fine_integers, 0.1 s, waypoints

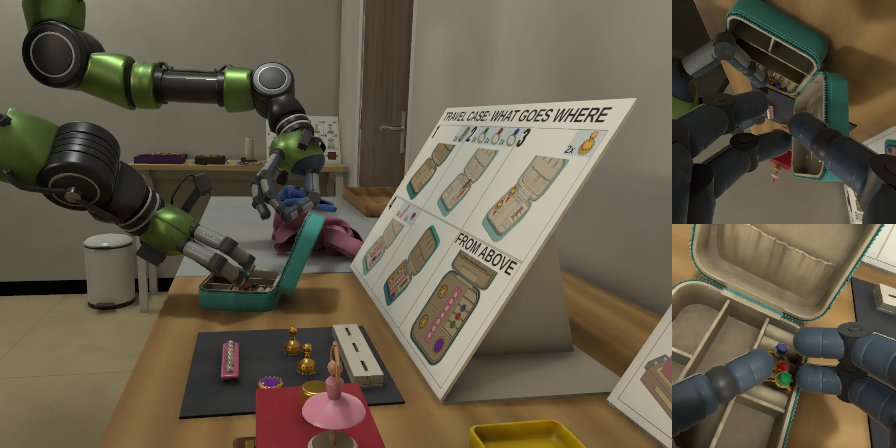R 482 -5 839, 85 10 -52, 34 -86 39, 11, tips 0 -14 129, 12 14 130, -12 13 130. L 502 114 908, -12 -72 -68, 92 19 -36, 5, tips 0 12 145, 12 -18 147, -12 -2 143. Base. Camera 633 -632 1040, -6 98 -20, 100 7 3
48212,-499,83924,24902,7491,14278,1084,0,-1448,12925,1152,1353,13036,-1152,1339,13043,50187,11376,90804,14948,21292,-10177,487,0,1190,14522,1151,-1769,14673,-1152,-244,14256,0,0,0

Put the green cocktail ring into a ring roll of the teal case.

48623,-590,86724,24904,7487,14276,1242,0,-1523,12919,1151,1441,13035,-1151,1441,13013,50173,11396,90801,14949,21292,-10176,492,0,1214,14531,1151,-1780,14668,-1152,-256,14252,-30,-26,-2
